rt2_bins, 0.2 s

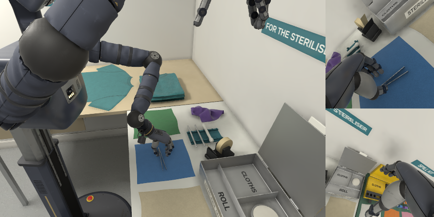R 596 -188 1512, 0 0 -100, 100 0 0, 96, tips 15 -12 123, 21 106 124, 4 106 125, -13 107 122, -28 104 102. L 441 36 891, 0 0 -100, -98 -18 0, 27, tips 15 -26 124, 21 -68 125, 4 -68 125, -13 -69 121, -27 -70 110. Base. Camera 496 -663 1611, -6 83 -56, 100 6 -1

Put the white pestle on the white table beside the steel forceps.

0 128 128 128 128 128 128 0 128 128 128 128 128 128 128 128 128 128 128 128 128 128 128 142 139 143 128 128 128 180 128 128 128 128 128 128 128 128 128 128 128 128 128 128 128 128 128 128
